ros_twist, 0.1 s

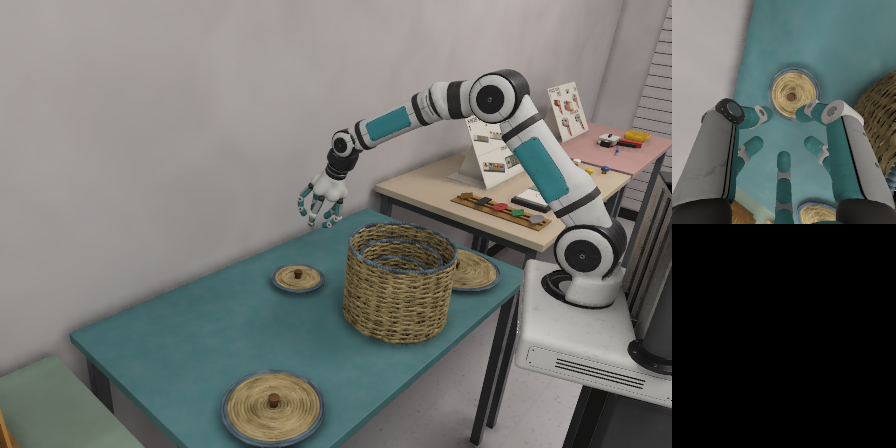R 729 -204 992, 34 -11 -93, -55 78 -29, 54, tips 0 -35 147, 33 -11 146, 20 28 147, -21 28 147, -33 -11 146. Base. Camera 251 1093 1621, 28 -86 -43, -94 -34 7

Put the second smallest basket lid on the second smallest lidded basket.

twist: {linear: {x: 0.123, y: -0.014, z: -0.194}, angular: {x: 0.01, y: -0.04, z: 0.03}}
gripper: {position: 0.054}
thumb: {thumb_x: 0.000, thumb_y: 0.000, thumb_z: 0.000}
index: {index_x: 0.000, index_y: 0.000, index_z: 0.000}
middle: {middle_x: 0.000, middle_y: 0.000, middle_z: 0.000}
ring: {ring_x: 0.000, ring_y: 0.000, ring_z: 0.000}
little: {little_x: 0.000, little_y: 0.000, little_z: 0.000}
cmd_vel: {linear: {x: 0.000, y: 0.000}, angular: {z: 0.00}}
